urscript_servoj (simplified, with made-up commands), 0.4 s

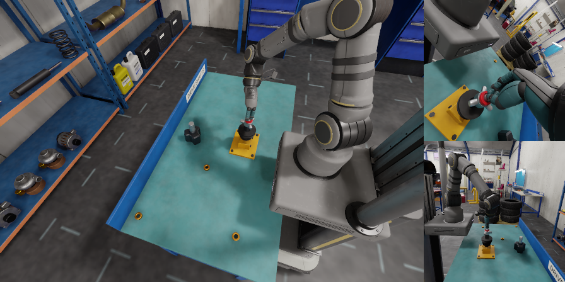R joints 58 19 21 118 20 72 -145, 309 -122 189, 0 0 -100, -12 99 0, 0, tips 13 36 102, 17 46 104, 4 48 104. Torso joints 578. Base. Camera 266 417 747, 21 -55 -81, -95 -31 -4
servoj([1.0206, 0.3398, 0.3605, 2.0535, 0.3504, 1.2568, -2.5337])
rq_move(255)
set_thumb([0.013, 0.036, 0.102])
set_index([0.017, 0.046, 0.104])
set_middle([0.004, 0.048, 0.104])
set_torso([0.578])
set_base([0.000, 0.000, 0.0000])

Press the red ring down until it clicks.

servoj([1.0214, 0.3365, 0.3608, 2.0554, 0.3511, 1.2586, -2.5343])
rq_move(221)
set_thumb([0.013, 0.027, 0.104])
set_index([0.017, 0.051, 0.106])
set_middle([0.004, 0.051, 0.105])
set_base([0.000, 0.000, 0.0002])
